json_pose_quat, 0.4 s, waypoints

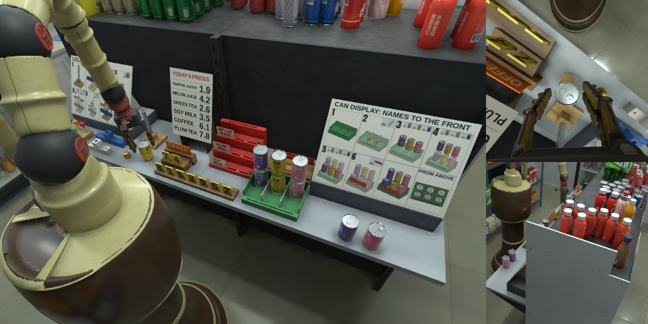R 340 411 951, 11 4 -99, -84 54 -7, 70. Base. Camera 33 -592 1702, 48 54 -69, 70 -71 -6
{"arm": {"position": [0.340, 0.411, 0.951], "rotation": [0.059, -0.478, 0.876, -0.010], "gripper": 0.070}, "base": [0.000, 0.000, 0.000]}

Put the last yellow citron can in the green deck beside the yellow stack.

{"arm": {"position": [0.339, 0.410, 0.953], "rotation": [0.018, -0.695, 0.719, -0.011]}}
